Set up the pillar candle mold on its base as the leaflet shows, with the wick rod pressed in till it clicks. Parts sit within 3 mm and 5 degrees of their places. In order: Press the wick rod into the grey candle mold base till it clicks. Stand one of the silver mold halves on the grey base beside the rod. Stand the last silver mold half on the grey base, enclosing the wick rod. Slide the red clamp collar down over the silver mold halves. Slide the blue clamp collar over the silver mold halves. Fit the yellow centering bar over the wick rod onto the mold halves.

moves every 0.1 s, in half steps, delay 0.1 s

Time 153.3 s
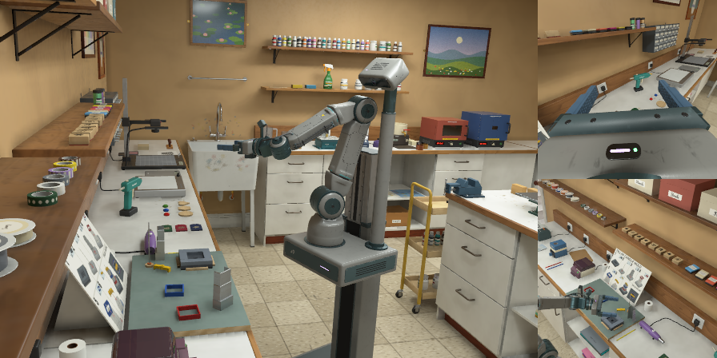C513 R464582730412508547547501588110e591542729

hold
R499500499
R494500495501500499500
R488498489504500496500
R479496481508500494500
R470496470510500492500
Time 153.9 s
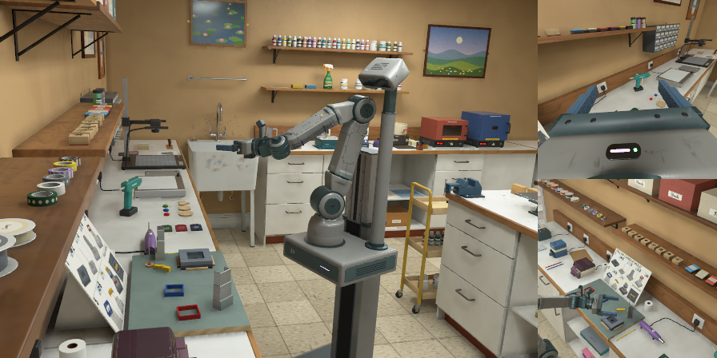C513 R462582728412509547547498588110e588541728

R461500462511498488500e455488478
R455504454513498485500e446490473
R449508446515498484500e435490473
R443516438515496481500e426492474
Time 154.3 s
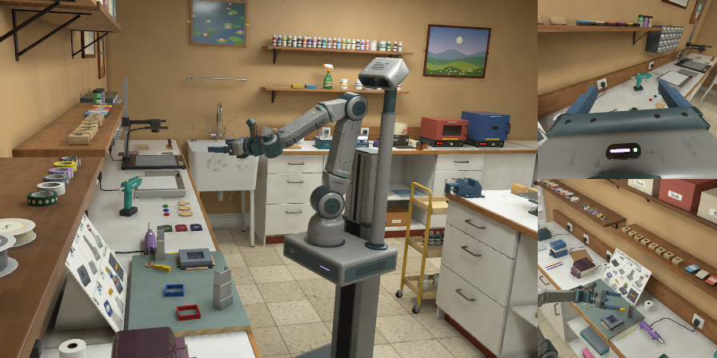C513 R453582719413513547545485588110e576539723

R439524431513494477500e419494476
R438532425513492474500
R437542421513492471500
R436550418511490467500
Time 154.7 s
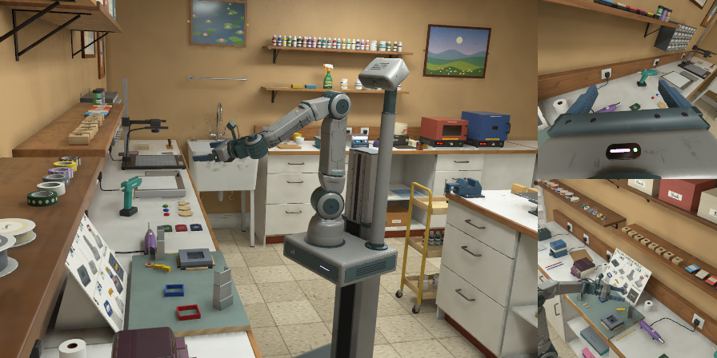C513 R440588704414524545537468587110e556539718

R439558415505488464500e396516487
R443564416502488462500e394524495
R448568423500486462500e394530501
R455570422497482459500e398536502
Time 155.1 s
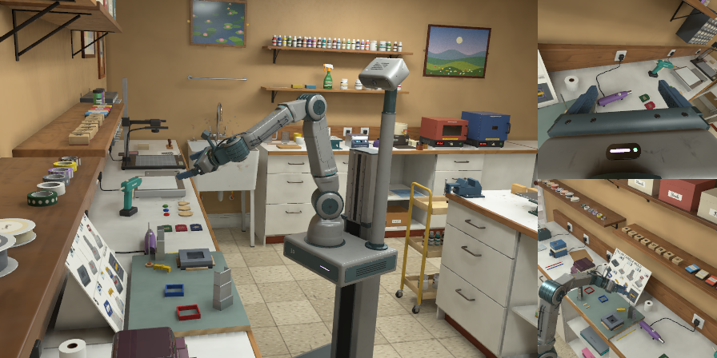C513 R426603683421548538516456589110e533544716

R459568426494482459500e403540506
R464564432490482461500e406546512
R469560439485482462500e412550517
R473552446483482463500e420552520
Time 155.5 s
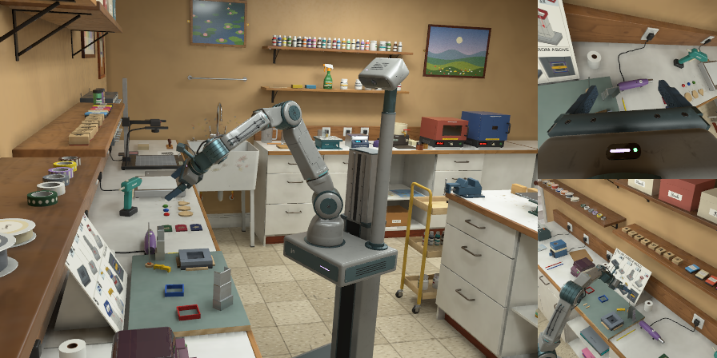C513 R419616670433570526494460592110e512554719

R475544453481480464500e427552521
R477538460480482468500e436552523
R480530468480484474500e444550523
R482524475480484477500e453546522
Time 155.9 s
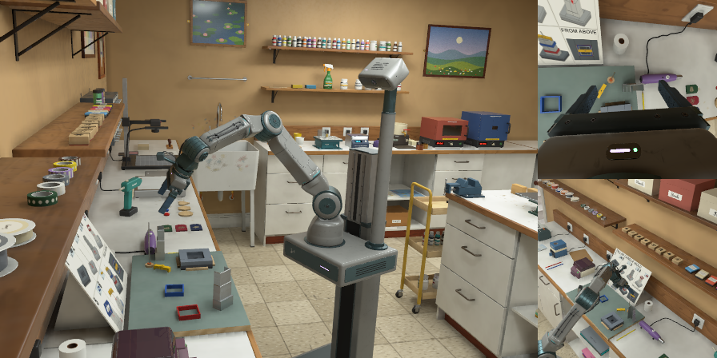C513 R413625660451587507474478594110e498565723

R485518481481486480500e460542520
R485514487482490484500e468536517
R488510489487492488500e477528514
R493506493491494492500e482522511
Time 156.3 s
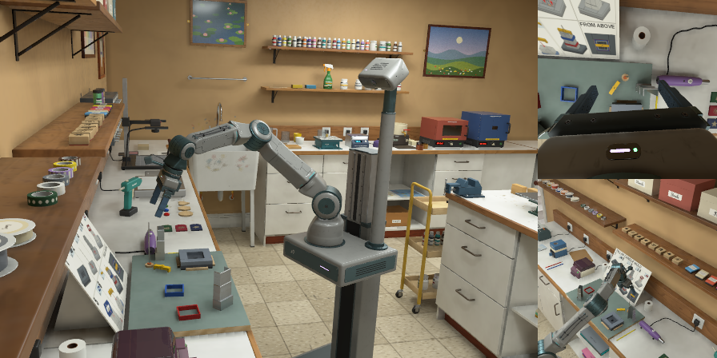C513 R410629656465593489462496592110e490573726

R494504497493496496500e489514509
hold
hold
R500504500500500500460
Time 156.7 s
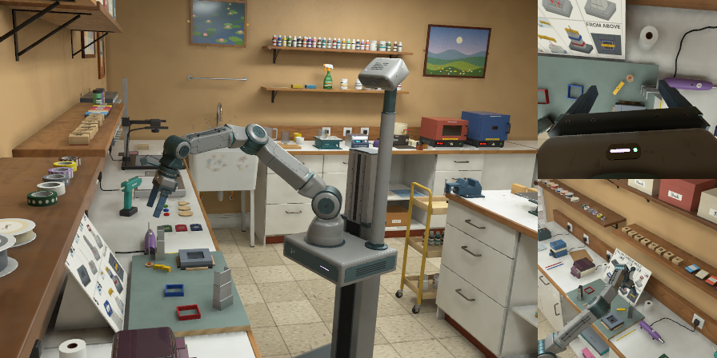C513 R409629656467593486460500592110e489575728

R499520504500500500460
R498538509500500500460
R495544506500500500460
R492544500500500500460
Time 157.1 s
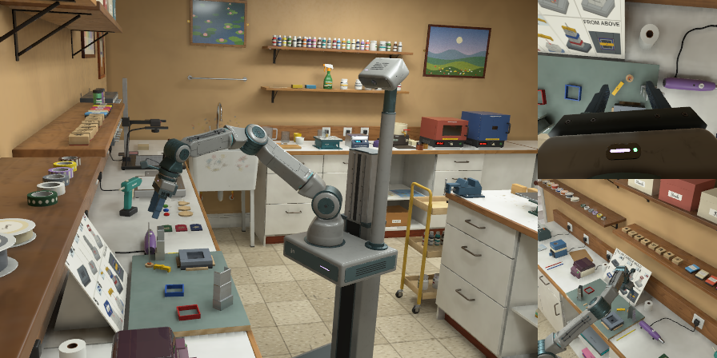C513 R408635657467593486460500592053e488576729

R493542496
R493540496
R491540498
R491536495
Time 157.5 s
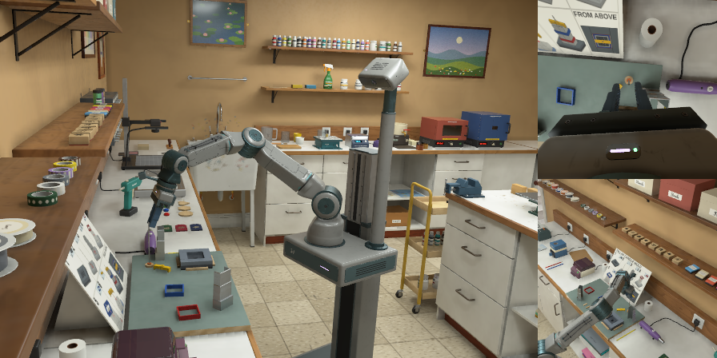C513 R407644656467593486460500592026e485580728

R496524496
hold
hold
R499498501500500500474
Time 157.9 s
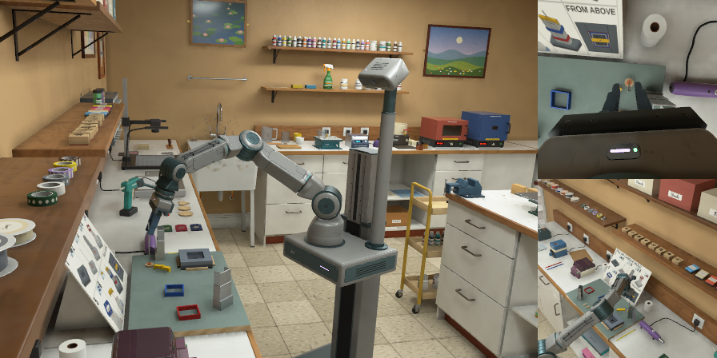C513 R406648656467593486460500592026e485581728

hold
hold
hold
hold
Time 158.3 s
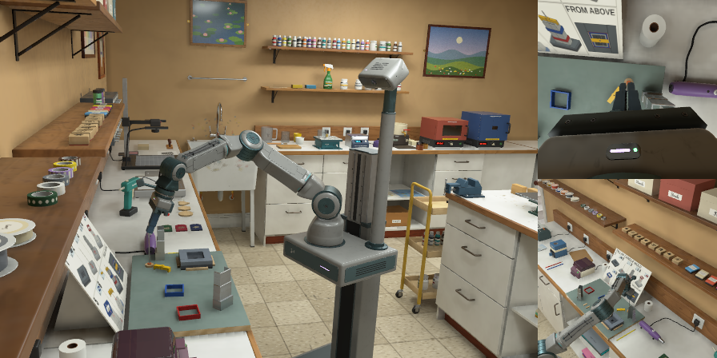C513 R405648656467593486460500592003e485581728

hold
R503474500
R510450498
R534444495
R561456493e533458517
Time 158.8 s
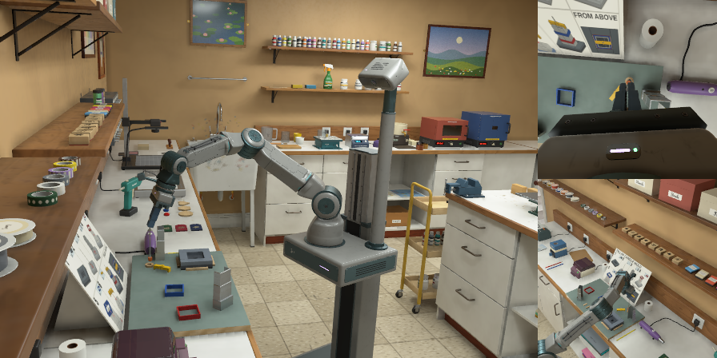C513 R409640655467593486460500592003e488577728

R582474493500502500500e541452523
R591490498
R590498514
R586500530500502497500
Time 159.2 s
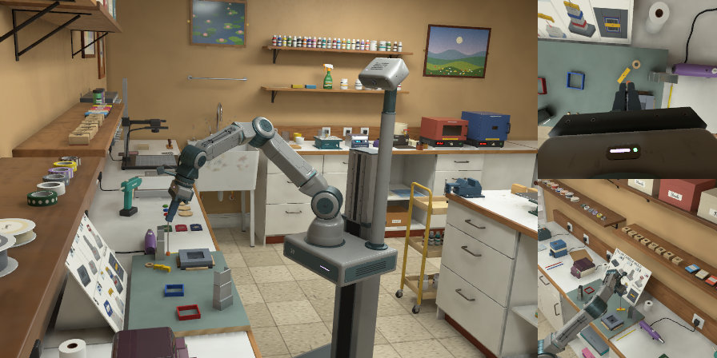C513 R427636655466593486461500592003e498565734

R577502549
R567506558
R548520549e542478538
R530532532e518492525
